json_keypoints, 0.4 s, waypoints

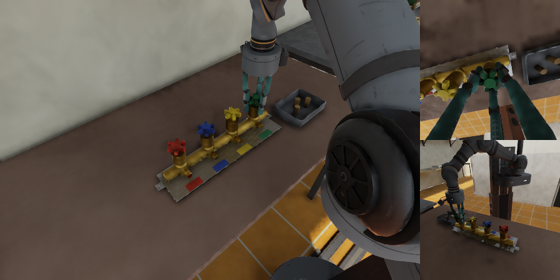R 295 -480 91, 0 0 -100, -33 -94 0, 38. Base. Camera 364 92 552, 10 -67 -74, -99 -9 -6
{"arm": {"points": [294.6, -479.8, 211.1, 304.4, -452.6, 91.1, 285.1, -506.9, 91.1]}, "base": [0.0, 0.0, 0.000]}

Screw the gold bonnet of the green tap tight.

{"arm": {"points": [294.7, -479.8, 211.1, 298.8, -470.6, 91.1, 290.8, -488.9, 91.1]}, "base": [-0.1, -0.1, 0.000]}
